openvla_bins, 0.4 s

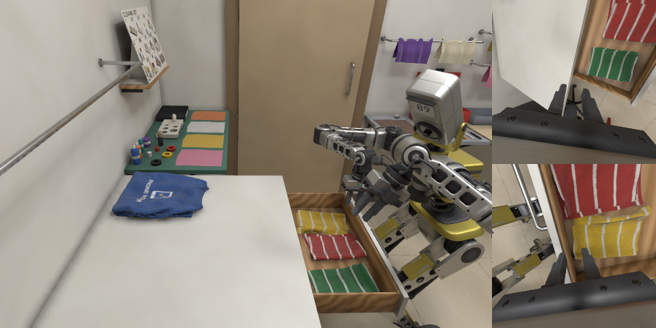R 427 159 1269, -7 88 48, -100 -3 -9, 29. L 320 138 874, -51 76 39, 86 44 27, 29. Base. Camera 1526, 2 -88 -48

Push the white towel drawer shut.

141 133 112 128 128 134 67 128 128 128 128 128 128 68 128 128 128
